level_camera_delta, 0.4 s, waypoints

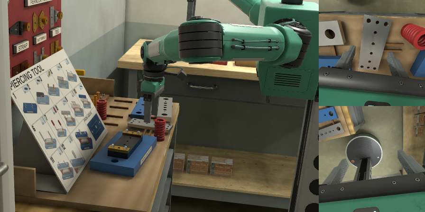R 139 225 1873, 0 100 -1, 16 1 99, 110. L 5 501 1442, 0 100 0, -28 0 -96, 71. Base. Camera 566, 2 31 95, 100 -6 0

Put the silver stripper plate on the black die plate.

L500524499 B500500500
